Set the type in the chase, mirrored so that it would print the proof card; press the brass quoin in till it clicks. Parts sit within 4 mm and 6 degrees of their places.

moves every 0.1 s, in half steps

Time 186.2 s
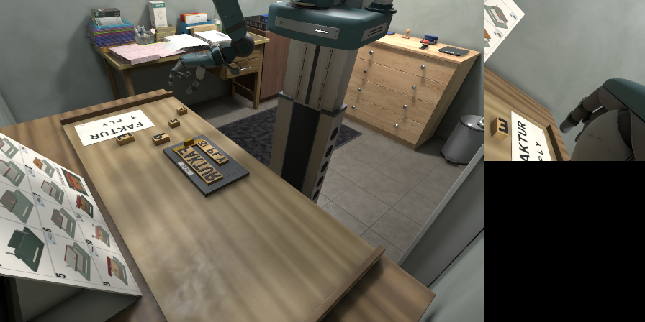C538 R453587459449586492417449479030t515516625i515578626m507544574e473473466

hold
R500500500
hold
hold
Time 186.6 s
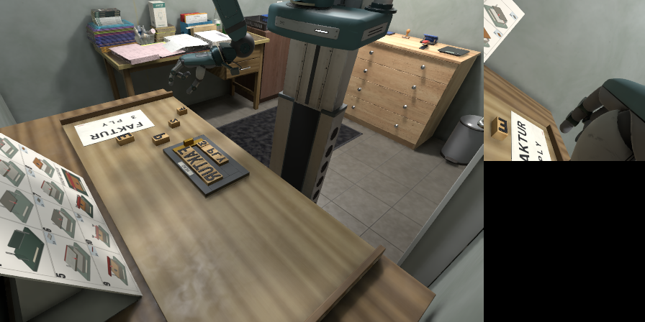C538 R453587459449586492417449479030t515516625i515578626m507544574e473473466

done
